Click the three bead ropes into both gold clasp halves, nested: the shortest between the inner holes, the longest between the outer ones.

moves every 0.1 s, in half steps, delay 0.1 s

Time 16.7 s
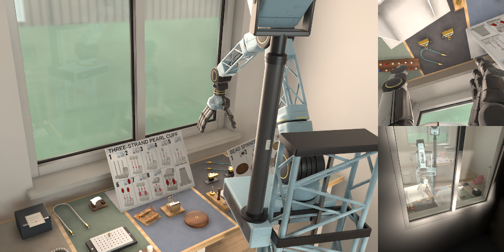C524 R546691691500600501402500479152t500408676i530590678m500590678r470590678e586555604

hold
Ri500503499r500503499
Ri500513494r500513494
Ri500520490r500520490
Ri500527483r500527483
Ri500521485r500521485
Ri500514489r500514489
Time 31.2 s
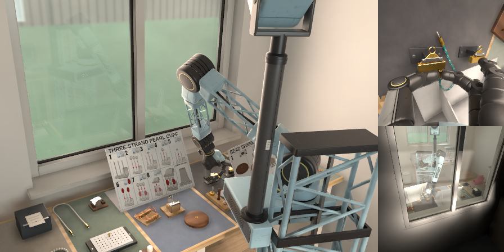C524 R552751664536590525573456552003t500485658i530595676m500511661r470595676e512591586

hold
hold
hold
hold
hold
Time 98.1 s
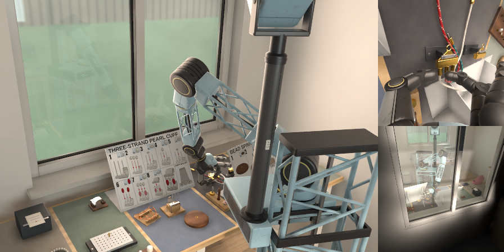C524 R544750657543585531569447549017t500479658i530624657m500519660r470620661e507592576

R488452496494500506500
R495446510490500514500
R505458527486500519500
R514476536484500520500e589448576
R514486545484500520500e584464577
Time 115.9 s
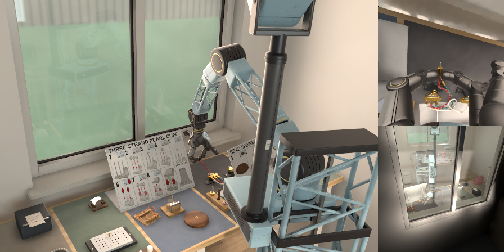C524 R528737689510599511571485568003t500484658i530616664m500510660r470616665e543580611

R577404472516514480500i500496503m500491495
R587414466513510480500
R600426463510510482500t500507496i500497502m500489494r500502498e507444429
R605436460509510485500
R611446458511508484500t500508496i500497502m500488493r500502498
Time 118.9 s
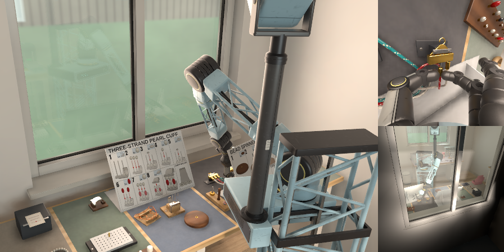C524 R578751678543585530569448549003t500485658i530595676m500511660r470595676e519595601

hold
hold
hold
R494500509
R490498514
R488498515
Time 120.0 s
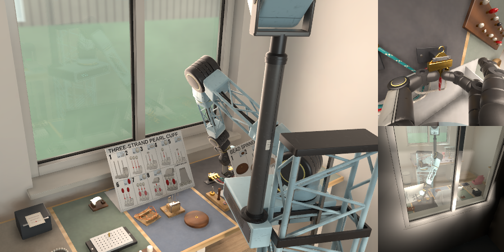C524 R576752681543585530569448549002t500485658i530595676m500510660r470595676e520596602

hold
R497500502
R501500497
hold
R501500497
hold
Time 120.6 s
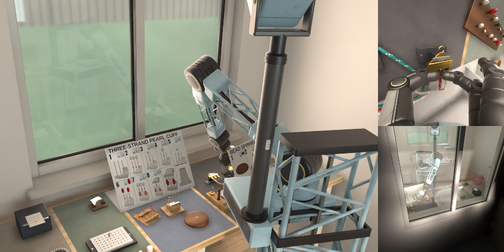C524 R576752681543585530569448549002t500485658i530595676m500511660r470595676e520596601

hold
R499500498
R498500501t500511493m500481488
Rt500504498m500493497
R498500501t500499500m500500501
Rm500501500
Rt500499500
Rt500498500m500501500
Rt500496500m500503500
Rt500495500i500510495m500507500r500510495
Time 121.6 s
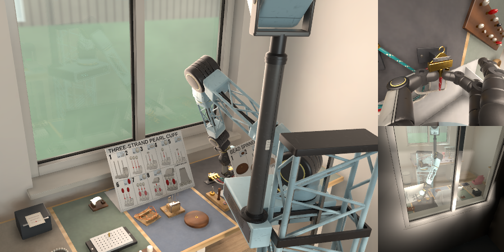C524 R576752681543585530569448550007t500483658i530595676m500513661r470595676e520596601

Rt500497500i500517491m500507499r500519489
Rt500499500i500520488m500503499r500520488
Ri500516489r500518488
Ri500512490r500512491
Ri500509493r500507494
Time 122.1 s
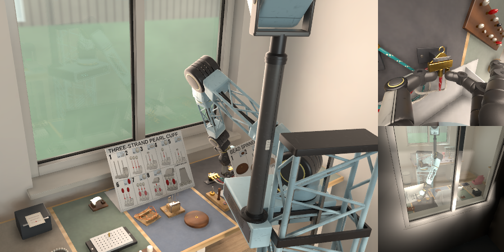C524 R576752681543585530569448550015t500480658i530618662m500518660r470620661e520596601

Ri500506495r500504497
hold
R500498500t500498500m500502500r500501499
R498492494t500497500i500503497m500503500
R496482486500498500500
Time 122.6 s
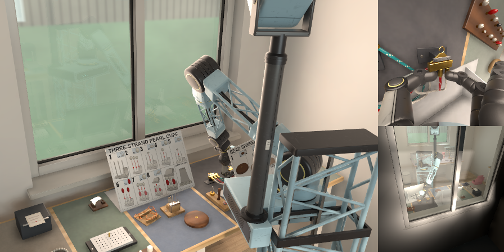C524 R576751681543585530569448550017t500479658i530622660m500519660r470624658e520596601

R484462479494486506500
R473446477490474514500e564408488
R475450483486468516500e584406501
R479472490485462514500e594426521
R483486496484458512500e603440536
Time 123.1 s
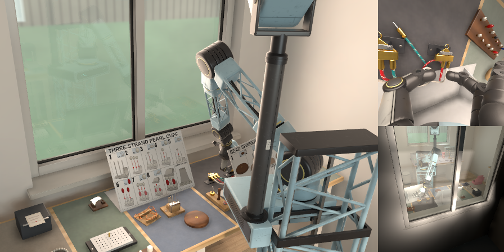C524 R570741676528591531560458569021t500477658i530622659m500521660r470624657e534577599

R486490500484458512500e609448542
R487490499484460512500e610456544
R487494501483460511500e608466543
R485494502482460509500e607474541
R484500501481458507500e603486544
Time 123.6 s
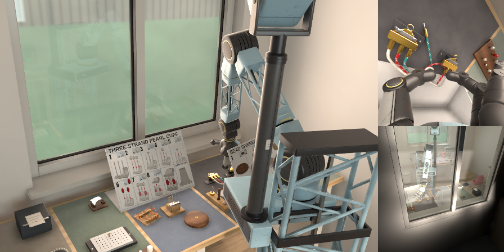C524 R566739676510596524532474591021t500477658i530622659m500521660r470624657e559568609

R479504501479454508500e595496546
R478512502478452507500e582508547
R476524503477452505500e568524552
R475534502476456503500e552538557
R479534504479464501500e535538549
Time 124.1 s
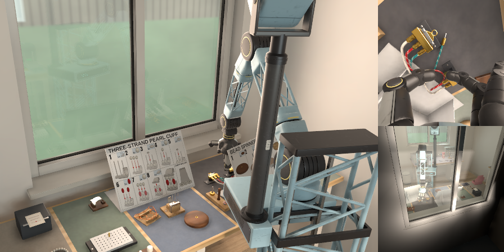C524 R560744676500600507492493599021t500477658i530622659m500521660r470624657e576571621

R485526502487474501500e522530535
R491514501494486502500e513516518
R497504499e507506507
Re504500502
hold
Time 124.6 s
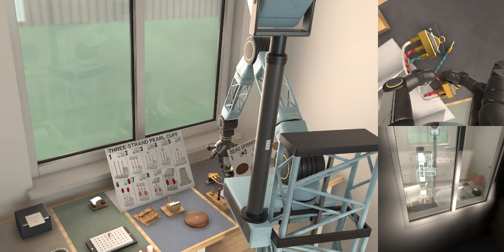C524 R558748676499600501480499598021t500477658i530622659m500521660r470624657e579575625

hold
hold
R500522500
R499544503
R499560503
R499560503
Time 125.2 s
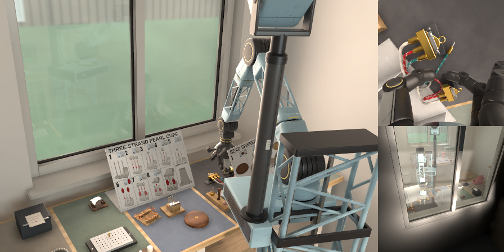C524 R557754676499600501480499598021t500477658i530622659m500521660r470624657e577581630

R501544502
R500524500
hold
R500502500
R500502500t500503500i500502498m500498500
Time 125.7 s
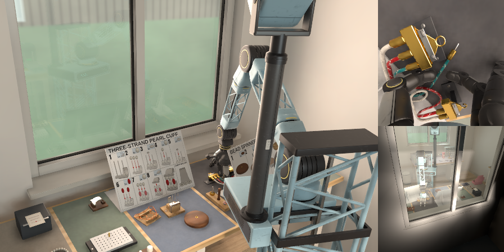C524 R557762676499600501480499598020t500477658i530622659m500521660r470624657e576586633

Rt500506500m500495500
hold
Rm500495500
Rt500503500m500495500
Rm500495500
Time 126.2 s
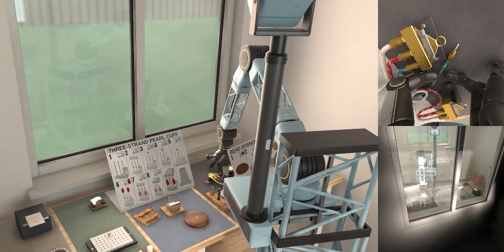C524 R557762676499600501480499598008t500483658i530621660m500514660r470624657e576586633

Rt500503500m500495500
Rt500504500m500495500
Rm500495500
Rt500504500m500495500
Rt500504500m500495500
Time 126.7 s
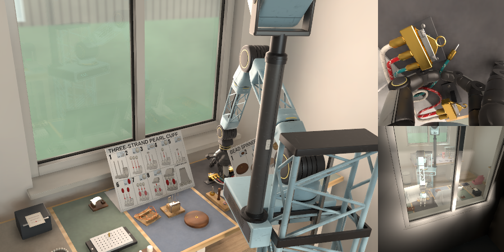C524 R557762677499600501480499598000t500486658i530621660m500509660r470624657e576586633

Rt500500499m500499500
Rt500503498i500502498m500495497r500499501
Rt500505497i500499501m500491495r500494505
Rt500507497i500495504m500489494r500493506
Ri500492506r500492506
Rt500507496i500491507r500492506
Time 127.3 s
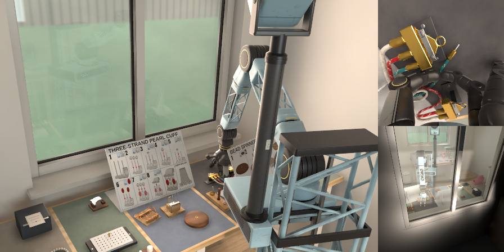C524 R557762677499600501480499598000t500486658i530619662m500508661r470619661e576586633

Rr500492506
Ri500492506r500492505
Ri500492506r500492505
Rr500492505
Rr500492505
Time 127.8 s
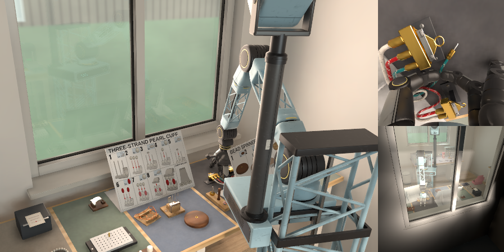C524 R557761677499600502480497598000t500486658i530615665m500508661r470614665e576585632

Rr500492505
R500502500499500498500r500492505
R497500507502500499500r500492505
R494498525500504500500r500492505
R490500544498508501500r500492505
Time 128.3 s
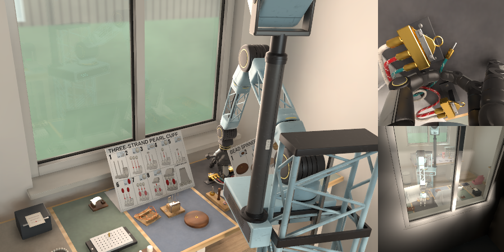C524 R557761678499600505480495598000t500486658i530611668m500508661r470609668e575586632

R488502560497518499500r500493504
R484504565497530499500r500494503
R479510561494544499500r500497502
R476508548496556500500
R476510534494564502500
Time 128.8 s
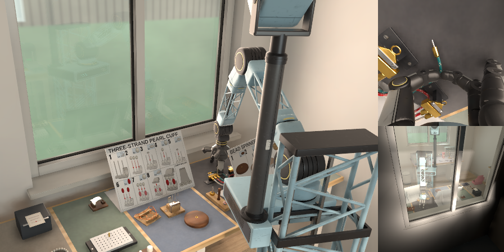C524 R552760692501600507506493600000t500486658i530608670m500508661r470593676e566590632

R485512521492570503500
R493510511492566503500
R499510503492556503500
R500508500493538504500t500504497i500503498m500493495r500502499
R502506496495518503500t500497499i500506496m500503498r500506497
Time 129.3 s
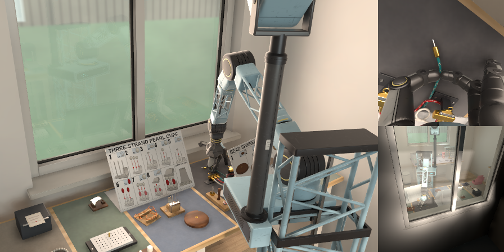C524 R548760696503600505555494583000t500486658i530608670m500508661r470601673e557594630

Rt500492499i500513490m500511499r500512493
Rt500491500m500512500r500520486
Ri500509493r500519486
R501500502i500505495r500513490
Ri500504496r500505496
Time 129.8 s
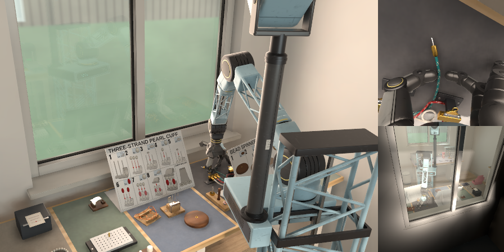C524 R548761696503600504559496581019t500478658i530621661m500520660r470623659e558594631

Ri500505496
Ri500503497r500499501
Ri500504496
Ri500502498
hold
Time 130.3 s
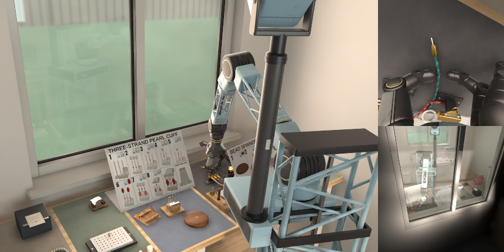C524 R548761696502600503559496580021t500477658i530624658m500521660r470625657e558594631

hold
R490498504500496500500
R481498507498490501500
R469498510498482501500
R461498513498478501500
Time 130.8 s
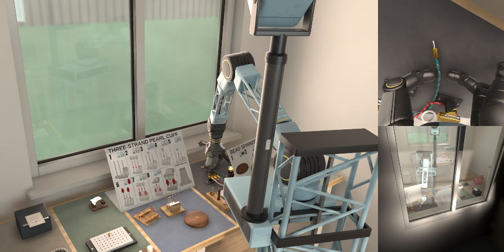C524 R546761697502600503555497583021t500477658i530625657m500521660r470625657e557595632

R456498513497478502500
R464502514497480502500
R478508509
R489510505501496502500
R496508500
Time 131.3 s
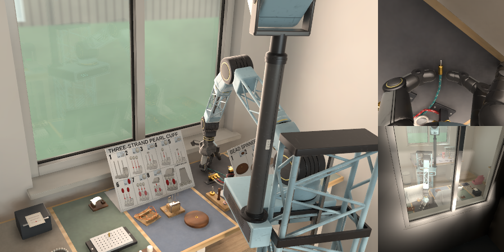C524 R537762700501600501542499591021t500477658i530625657m500521660r470625657e556599633

hold
hold
R498500501
R499498503t500500501
R499502503
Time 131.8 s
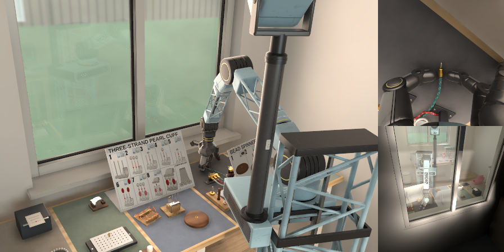C524 R536762700500600501541499591021t500477658i530625657m500521660r470625657e556599633

R500504500t500502500m500498500
R500504500t500505500m500495500
hold
Rm500495500
Rt500503500m500495500
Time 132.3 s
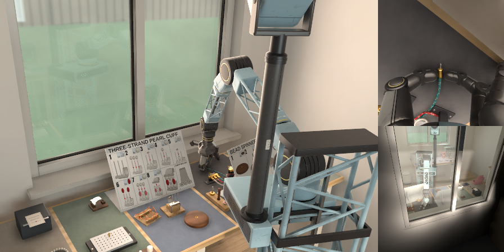C524 R536762700500600501541499591012t500481657i530625657m500516660r470625657e556599633

Rt500503500
Rt500503500m500496500
Rt500500501m500499501
Rt500501499i500498502m500496498r500498501
Ri500495504r500497502
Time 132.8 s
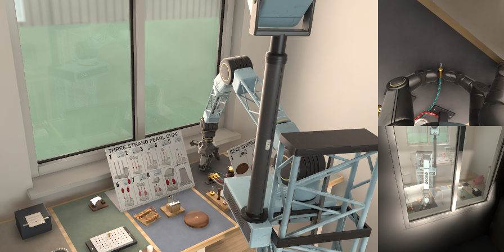C524 R536762700500600501541499591006t500483658i530625657m500512660r470624658e556599633

Rt500503499i500494505m500495498r500497503
Ri500495504r500495504
hold
R502494499i500497503r500496503
R502482499
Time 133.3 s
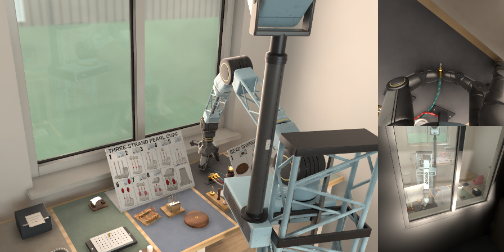C524 R536761700500600501541499591004t500484657i530619662m500511660r470619662e556599633

R503464498
R507446496502504499500t500503499i500501499m500495498r500498501
R520422483508516495500t500504498i500501499r500498502
R533402470514528491500m500494497r500497502
R544392461516532488500t500505497i500501499m500492496r500497502
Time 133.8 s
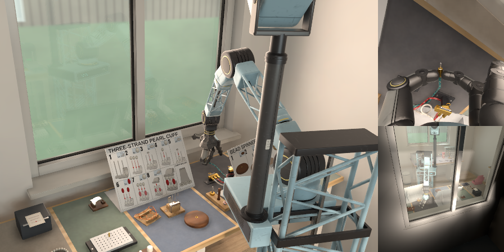C524 R540745697503600507551492586003t500484658i530616664m500511660r470616664e555584623

R550398456516534485500r500497502
R554410447518532484500t500506497i500501499m500491495r500498502e473424401
R559420437517528482500e490428409
R567428429516526480500t500507496m500489494r500497502e495436413
R569440426517528478500i500502498e489448415
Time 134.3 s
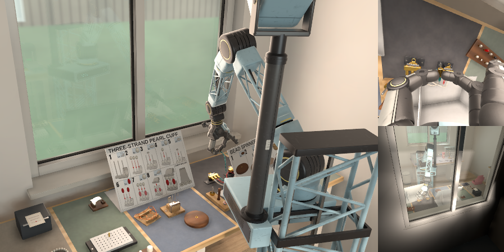C524 R556721683519596520570473566003t500484658i530613666m500511660r470612667e551563598

R568482428517524478500t500508496i500502498m500488493e460482433
R568532438513520480500i500502498m500487493r500497502e421524458
R553576460510512482500t500509495m500486492r500497502e403564493
R537602479506504487500e404588520
R531610492504500491500t500510494i500504497m500484491r500497502e414598536
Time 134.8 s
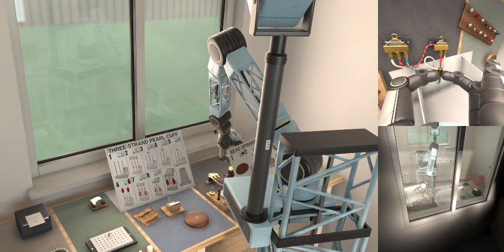C524 R570731670536590526573456552003t500484658i530609669m500511660r470608670e535570591

R529604501505500492500e429598540
R521580508t500511494i500504497m500483490r500497502e454578536
R515556512
R510536515t500512493i500503498m500482488r500498501
R506524513
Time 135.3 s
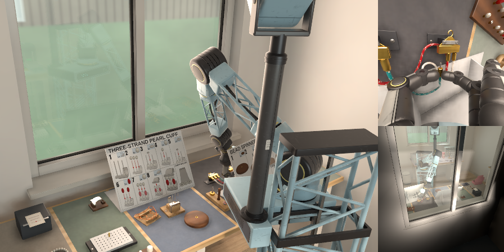C524 R576750672539588528571452551003t500484658i530609669m500511660r470604672e524588600

R504512507t500513492i500502499m500480487r500498501
Rr500497501
Ri500499501m500479486r500497502
R500500500t500514491m500478485r500496502
hold
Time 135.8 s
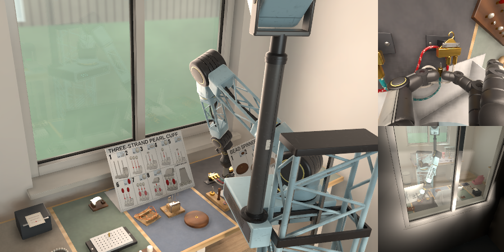C524 R576752673538588528571453551003t500485658i530610669m500511660r470600674e524590601

Rt500515490i500498501m500477484r500497501
Rr500497501
hold
hold
R499500506r500498501
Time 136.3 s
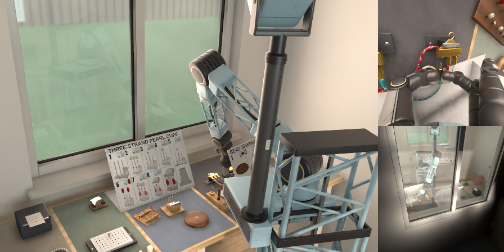C524 R576752673538588528571453551003t500485658i530604673m500511660r470596676e524590601

R493500511
R492500514
R493500511
R494500509
R494500509
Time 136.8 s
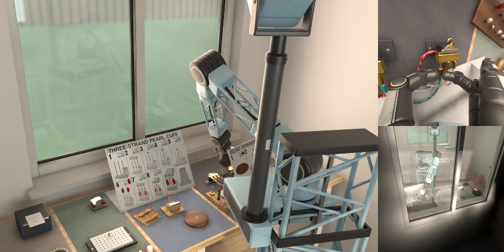C524 R574752676539588528571453551003t500485658i530603673m500511660r470594676e524591602

hold
R498500504
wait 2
R495500508
R490500514
R488500515
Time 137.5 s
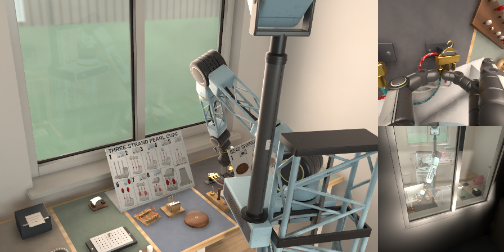C524 R574752677539588528571452551003t500485658i530603673m500510660r470594676e525591603

R490500514
R488500515
R486500516
hold
R492500510
